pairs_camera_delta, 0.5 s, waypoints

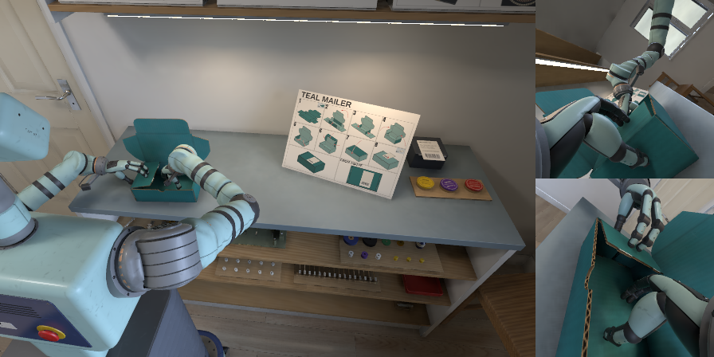R -350 24 1121, 1 70 71, -77 -45 45, 51, tips 12 7 104, 18 69 105, 4 73 105. L -450 -1 1071, 64 51 57, -76 50 41, 52, tips 13 -2 105, 18 -65 105, 3 -69 105. Base. Camera 820, -1 -71 -71

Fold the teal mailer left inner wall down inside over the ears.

R: position x=+2 y=+8 z=+9 rotation rx=-0.3 ry=+0.1 rz=-0.2 grip=+2 thumb thumb_x=+0 thumb_y=+0 thumb_z=+1 index index_x=+0 index_y=+4 index_z=+1 middle middle_x=+0 middle_y=+0 middle_z=+0 | L: position x=+0 y=+7 z=+10 rotation rx=-1.4 ry=-11.1 rz=+11.8 grip=-12 thumb thumb_x=+0 thumb_y=-8 thumb_z=+0 index index_x=+0 index_y=+4 index_z=+0 middle middle_x=+0 middle_y=+4 middle_z=+1 | base forward=+0 left=+0 turn_left=+0.0
